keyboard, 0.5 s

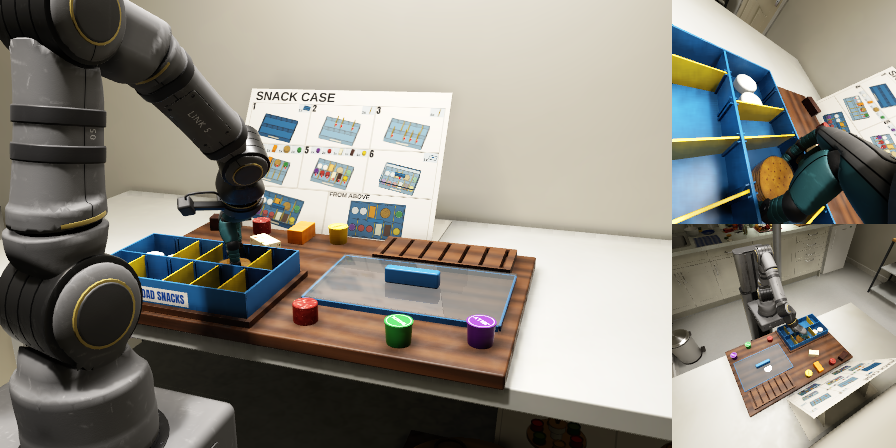R -165 359 917, 0 100 -1, -24 1 97, 35, tips 13 5 105, 12 69 105, 6 38 53. Base. Camera 406, -1 31 95, 100 2 0

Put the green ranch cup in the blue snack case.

> d2 r29 s1 z5 index 0 4 0 middle 0 -1 8
